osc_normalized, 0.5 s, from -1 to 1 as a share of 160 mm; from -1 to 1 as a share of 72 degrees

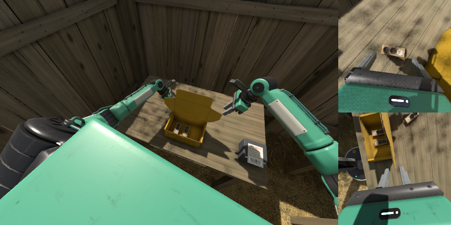R 623 -10 1033, -5 37 -93, 99 16 1, 30. L 690 315 859, 36 -52 -78, -82 -57 0, 103. Base. Camera 120 39 1567, 51 30 -80, 51 -86 0

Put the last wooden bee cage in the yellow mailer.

[0.000, 0.000, 0.000, 0.000, 0.000, 0.000, 0.46, 0.065, -0.055, -0.082, -0.001, 0.001, 0.005, -0.87, 0.000, 0.000, 0.000]
